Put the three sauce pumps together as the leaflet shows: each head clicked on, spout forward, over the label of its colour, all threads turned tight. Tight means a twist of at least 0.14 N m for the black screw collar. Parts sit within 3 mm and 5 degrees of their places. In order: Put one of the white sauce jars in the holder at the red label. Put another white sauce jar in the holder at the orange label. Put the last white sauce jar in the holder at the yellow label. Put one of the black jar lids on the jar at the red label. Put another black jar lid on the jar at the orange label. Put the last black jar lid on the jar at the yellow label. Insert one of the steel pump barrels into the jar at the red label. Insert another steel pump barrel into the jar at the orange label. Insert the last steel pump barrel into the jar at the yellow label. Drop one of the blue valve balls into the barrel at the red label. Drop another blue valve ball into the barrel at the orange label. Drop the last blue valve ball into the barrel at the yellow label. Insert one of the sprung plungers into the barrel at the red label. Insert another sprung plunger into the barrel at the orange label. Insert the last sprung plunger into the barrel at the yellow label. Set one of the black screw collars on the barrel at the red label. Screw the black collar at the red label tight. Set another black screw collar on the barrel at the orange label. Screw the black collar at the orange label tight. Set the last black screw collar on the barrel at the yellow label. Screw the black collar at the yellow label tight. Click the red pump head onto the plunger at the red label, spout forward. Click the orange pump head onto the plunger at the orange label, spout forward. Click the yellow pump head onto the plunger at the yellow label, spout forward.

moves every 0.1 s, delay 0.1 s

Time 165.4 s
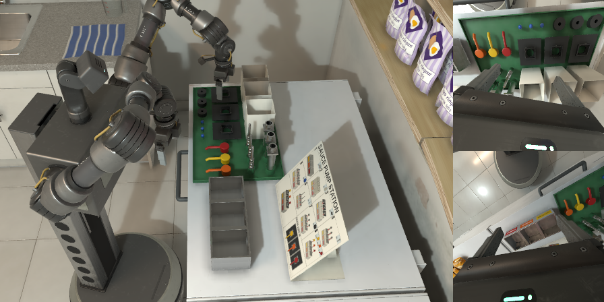C548 R452774495500600500524500597110e440693432 L497796599500600500525500597110e444702625

hold
R500498500 L500498500
R500494500e500494500 L500494500e500494500
R500488500e500488500 L500488500e500488500
R499482500e500482500 L500482500e500482500
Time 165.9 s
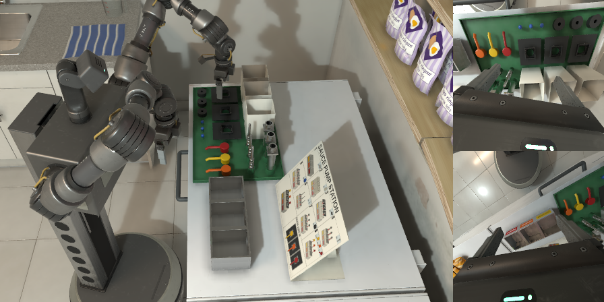C548 R452772495500600500524500597110e440693432 L497794599500600500525500597110e444701625

R499477499e499479500 L499477500e499479499
R500474499e498476499 L499473499e498476499
R500475500e498476500 L500474499e499476499
R500477500e500477500 L500477499e500478500
